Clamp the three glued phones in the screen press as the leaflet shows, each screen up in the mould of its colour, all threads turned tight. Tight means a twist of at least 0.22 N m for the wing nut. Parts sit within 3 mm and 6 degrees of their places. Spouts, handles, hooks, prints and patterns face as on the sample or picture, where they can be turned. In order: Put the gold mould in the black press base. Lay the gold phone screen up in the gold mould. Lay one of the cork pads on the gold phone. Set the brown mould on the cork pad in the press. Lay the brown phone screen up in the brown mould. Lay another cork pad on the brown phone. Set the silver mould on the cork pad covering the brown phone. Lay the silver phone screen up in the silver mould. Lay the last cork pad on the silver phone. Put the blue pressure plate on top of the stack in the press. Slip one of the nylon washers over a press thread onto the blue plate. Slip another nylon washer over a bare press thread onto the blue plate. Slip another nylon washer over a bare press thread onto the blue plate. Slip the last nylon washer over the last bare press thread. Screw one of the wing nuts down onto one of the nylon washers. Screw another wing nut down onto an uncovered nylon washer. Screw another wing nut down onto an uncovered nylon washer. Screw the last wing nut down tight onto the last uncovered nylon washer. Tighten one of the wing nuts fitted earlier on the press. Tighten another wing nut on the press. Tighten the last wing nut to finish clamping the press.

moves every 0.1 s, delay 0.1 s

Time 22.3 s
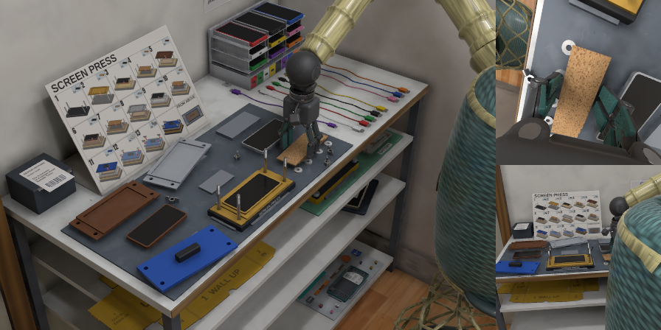C537 R533770634501600500418500557068e610656706

R500500500500500500460
R500500500500500500460
R500498499500500500490
R499491498500500500490
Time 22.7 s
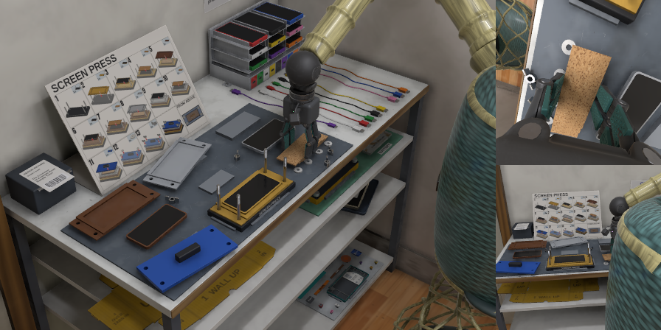C537 R533769634501600500418501557057e610656706

R497482496500500500490
R494470490e503489494
R491461485500501500500e501485490
R487457479e497481485
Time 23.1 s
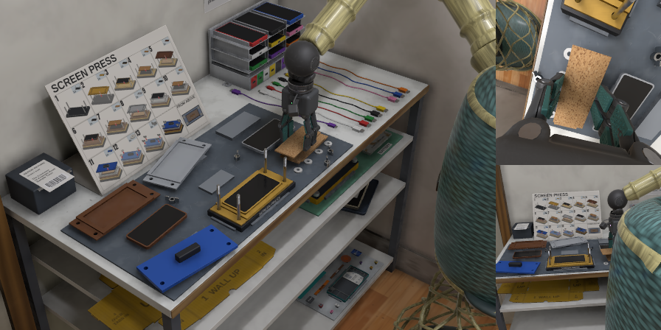C537 R530757630500600500418500557057e611651703

R484459474500501500500e491480480
R480466469e483482476
R477476464500501500500e474485473
R473487459e466489469
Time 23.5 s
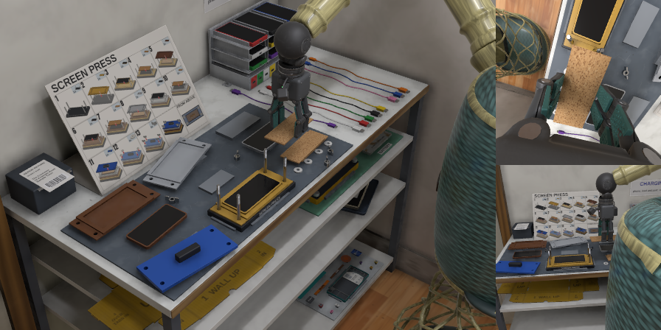C537 R521742617500600500419500558057e604642693

R471495455500501500500e462493466
R470499453500502500500e461496464
R471501454e463498464
R474507459499501501500e466501467
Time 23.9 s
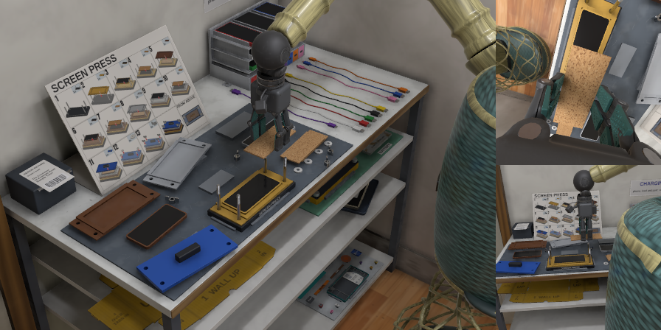C537 R508741598501600501420501560057e586640677

R478515465499501501500e470506472
R484527476499501501500e473511479
R491538486500501501500e477515487
R496544494500501501500e480517493
